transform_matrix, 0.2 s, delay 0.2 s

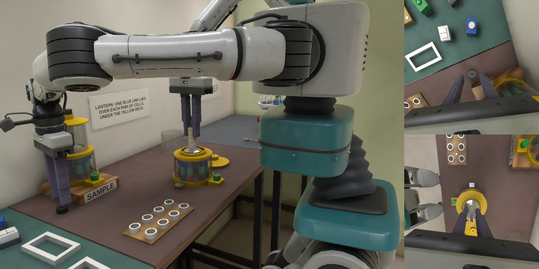R 373 1 152, 0 0 -100, 99 -16 0, 23. L 560 327 45, 0 0 -100, 96 -26 0, 47. Base. Camera -83 740 367, 48 -84 -25, -87 -49 -2
right matrix: 0.155 0.988 0.000 0.373 0.988 -0.155 0.000 0.001 0.000 0.000 -1.000 0.152; gripper: 0.023
left matrix: 0.264 0.965 -0.003 0.560 0.965 -0.264 0.000 0.327 0.000 -0.003 -1.000 0.045; gripper: 0.047
base: 0.000 0.000 0.000

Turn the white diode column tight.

right matrix: -0.028 1.000 0.000 0.373 1.000 0.028 0.000 0.001 0.000 0.000 -1.000 0.152; gripper: 0.034
left matrix: 0.263 0.965 -0.003 0.560 0.965 -0.263 0.000 0.328 -0.001 -0.002 -1.000 0.045
